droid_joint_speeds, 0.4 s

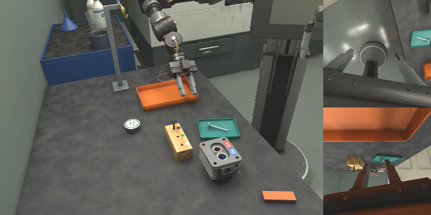R joints 26 86 -51 130 -21 -14 66, 453 -360 75, 62 44 -65, -68 71 -17, 38. L joints 143 -5 -139 97 -30 47 -166, 504 39 274, 0 0 -100, 0 -100 0, 110. Torso joints 738. Camera 1239 -145 566, -76 -32 -56, -34 94 -7

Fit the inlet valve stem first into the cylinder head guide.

[1.29, -1.03, -0.16, -0.74, -2.01, 0.37, -0.07, 0.68, -0.01, 0.00, -0.01, -0.02, 0.00, 0.01, -0.01, 0.00, -0.001]
